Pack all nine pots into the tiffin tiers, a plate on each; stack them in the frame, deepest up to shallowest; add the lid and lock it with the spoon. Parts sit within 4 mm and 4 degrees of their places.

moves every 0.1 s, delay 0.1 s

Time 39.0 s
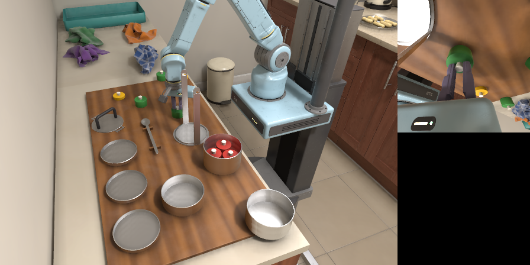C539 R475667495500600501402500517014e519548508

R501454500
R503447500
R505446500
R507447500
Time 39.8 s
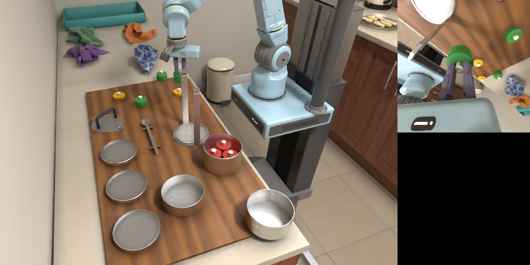C539 R481627495499600500402499518014e546533520

R534497493
R536507482
R537511471
R534513461
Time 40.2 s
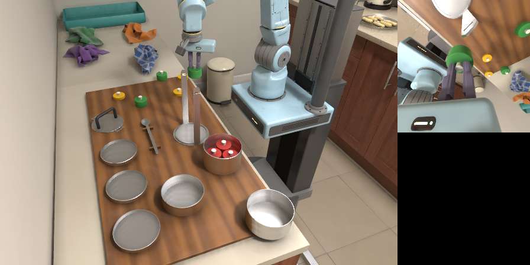C539 R494623492499600501402499518014e557530525

R528512456
R523512453
R521512451
R519511451499499500500
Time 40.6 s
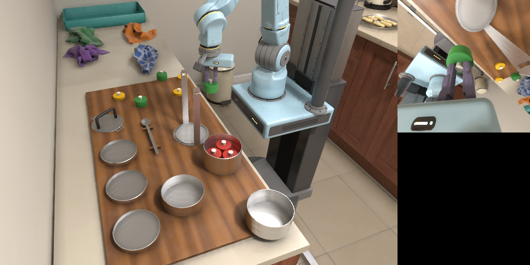C539 R508629473499600501402499518014e557531519

R518510450
R518510450
R518511450
R518511450
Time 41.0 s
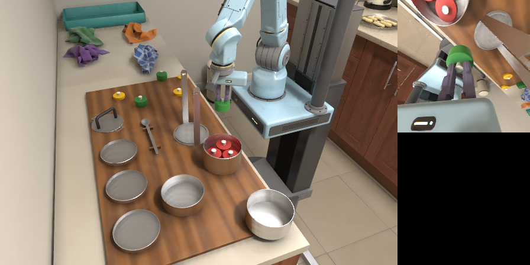C539 R516633452499600500401499517014e553534507

R517511450e492515468
R517510450
R517511450
R518511450
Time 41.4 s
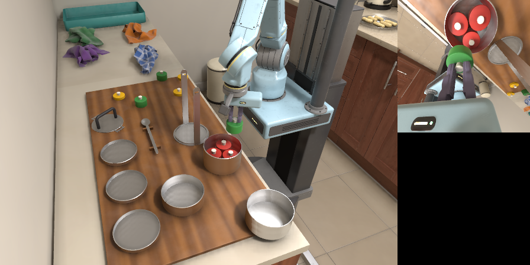C539 R524638430499600500401499517014e551541492

R518511450
R518510451
R518511450
R518511450
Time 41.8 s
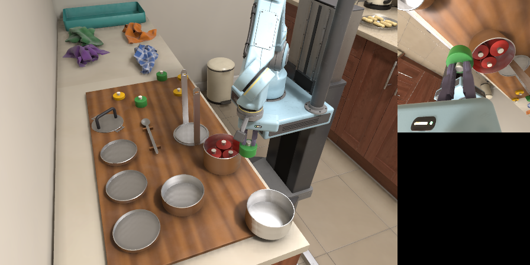C539 R533643409499600500401499517014e552550476

R517511451
R516510454
R514509458e504531471
R511506468e502525478
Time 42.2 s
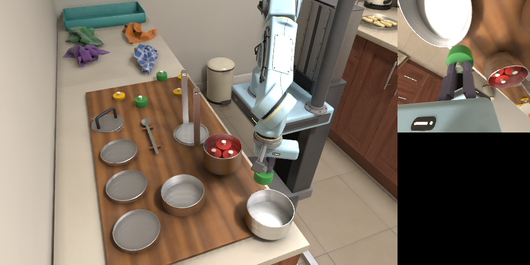C539 R541648388499600500401499517014e555563461

R507504480
R504502491
hold
hold
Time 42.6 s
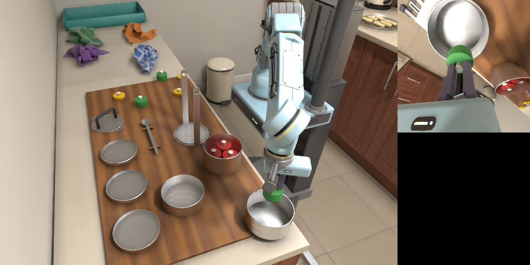C539 R544650378499600500401499517014e556571454

hold
hold
R499507501
R498515501
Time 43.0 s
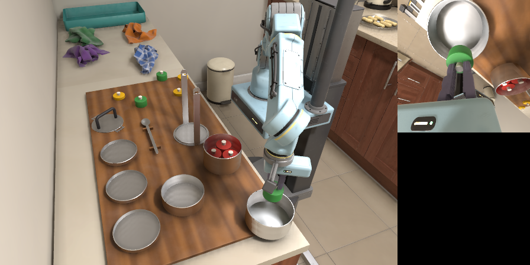C539 R544650378499600500401499517014e556571454

R498522500
R499525500
R500525501
R500522501
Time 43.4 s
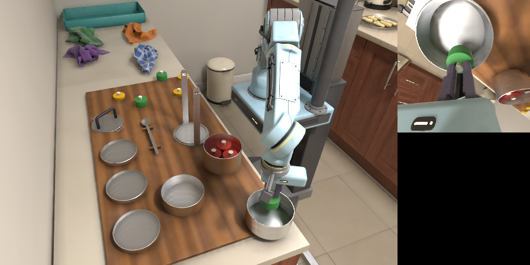C539 R544660378499600500401499517014e556574452

R500515501e504505496
R500510502e506503497
R500504502
hold
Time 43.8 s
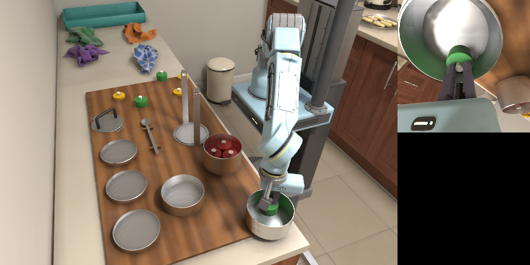C539 R544666379499600500401499517014e557577450

hold
hold
R500501500500500500510
R500501500500500500506
hold
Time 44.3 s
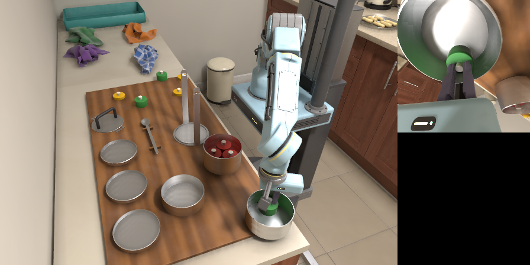C539 R544666379499600500401499517017e557577450

hold
hold
hold
R499491500
R498482501
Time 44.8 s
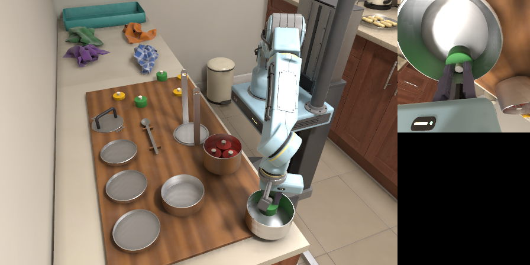C539 R544666379499600500401500517020e557577450

R495474504
R491471508500501500506
R480474517
R469481526500500500500
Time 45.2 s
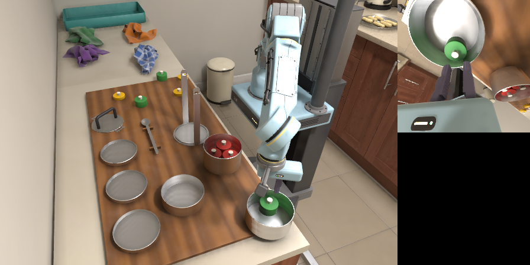C539 R541655381499600499402499517026e557572454

R461490532
R459497534
R458501535
R458503535
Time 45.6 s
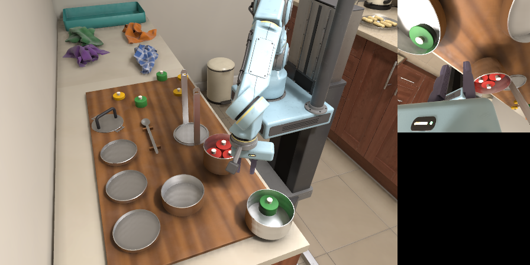C539 R524651395499600499402499517026e549563463

R458503536e476491520
R458504536e476493519
R459503535e478495518
R460504534e478496517
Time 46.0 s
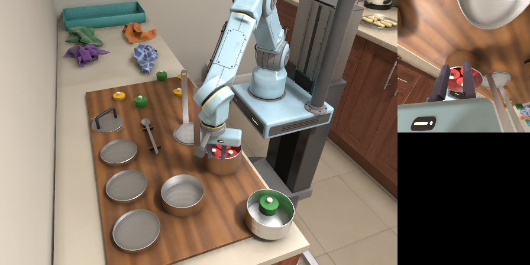C539 R505653410499600500402499517026e539559471

R459504534
R458503535
R459503535
R459503535
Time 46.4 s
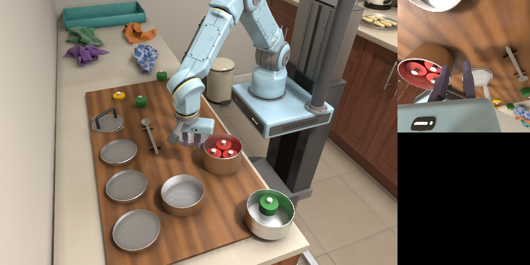C539 R487654425499600500401499517026e530558478

R459504535
R460504537
R462504539
R464503540e479503522
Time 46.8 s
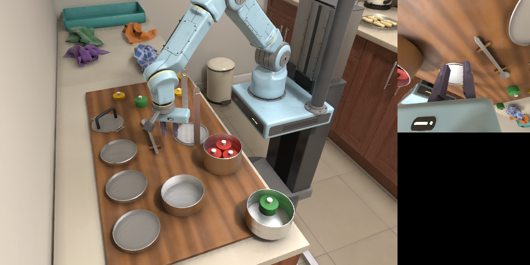C539 R469656441499600500402499517026e521559485

R467504542e480502523
R470504544e483501523
R473503546e485500524
R475503548e486500525
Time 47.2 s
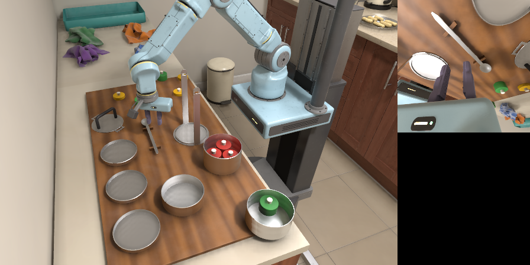C539 R455658459499600500401500517026e512560495

R478503550e488499526
R481504550e489499526
R483504551e490499526
R483504552e490500527
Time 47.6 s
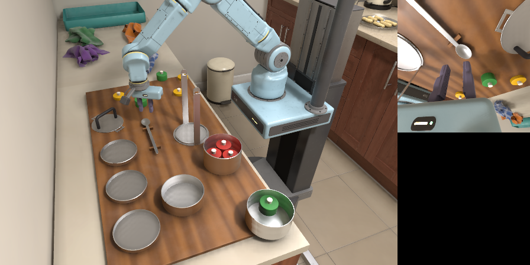C539 R445659480499600500401499517026e506559506

R484503552e491501527
R485504551e491502527
R486503548e491503526
R487503543
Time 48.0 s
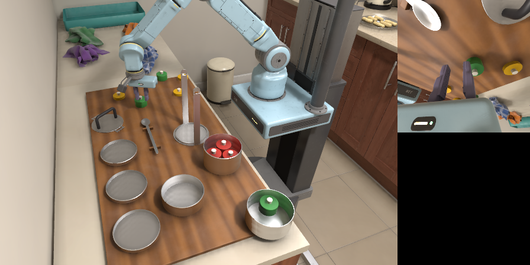C539 R438661503500600500402500517026e502560518

R490502533
R494501520
R497501509
hold
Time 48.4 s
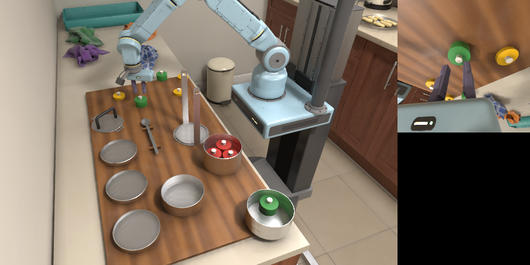C539 R434661515499600500401499517026e499561526

R500500500
hold
hold
R501505499
R502510499
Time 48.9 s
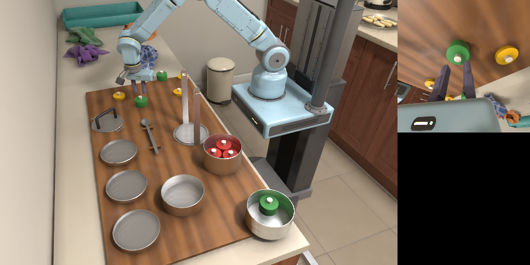C539 R434662515499600500402499517026e499561526

R502513500
R501513500
R501511499
R501508499
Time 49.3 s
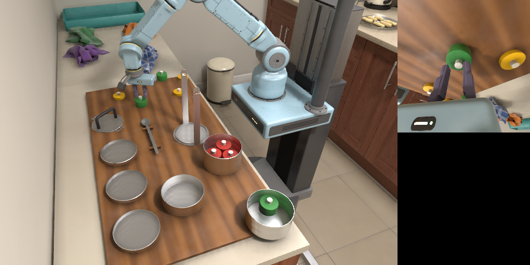C539 R435667515499600500401499517026e497563525

hold
hold
R500500500500500500473
hold
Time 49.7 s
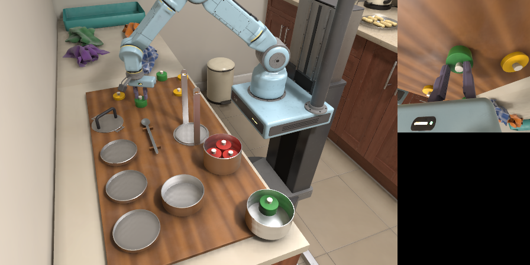C539 R435668515499600500402499517026e497564525

hold
hold
hold
hold
R500493499
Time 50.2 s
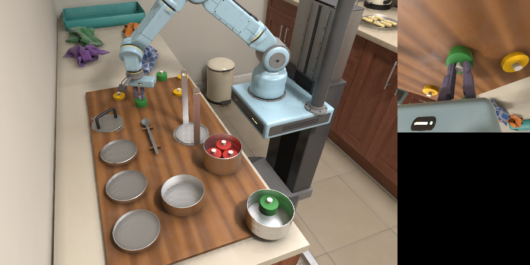C539 R435668515499600500401499517014e497564525

R501485495
R505480482
R510480467
R513485455
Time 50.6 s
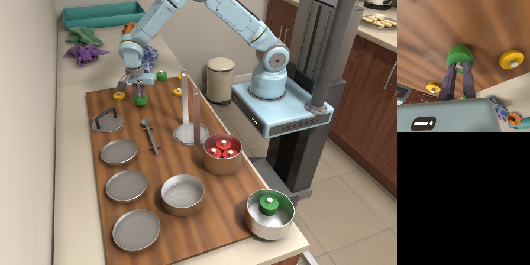C539 R436663512499600500402499517014e499561523

R514489449e511495476
R515493446e509497475
R516494446e509499473
R516495446e510500472
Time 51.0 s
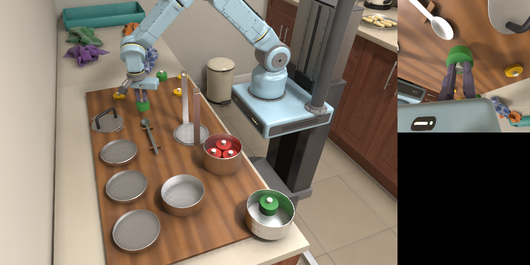C539 R442658491499600500402499517014e505558513

R517496447e510502473
R519495448e511502474
R522495449e512502474
R524495450e513501474
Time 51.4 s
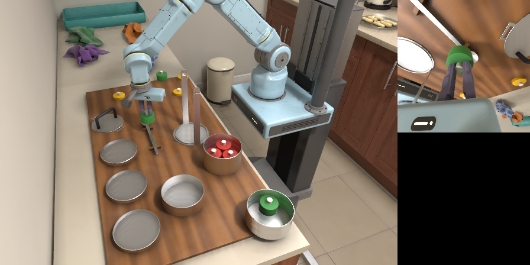C539 R450656468499600500402499517014e509559501

R526495451e514501475
R529495453e515501476
R532495454e517501477
R533495456e518501478
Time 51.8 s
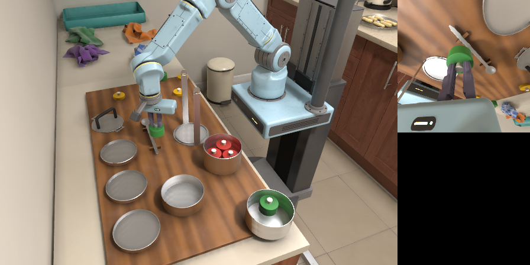C539 R462654446499600500402499517014e516559490

R535495457e518501479
R537496458
R538496460
R538495460
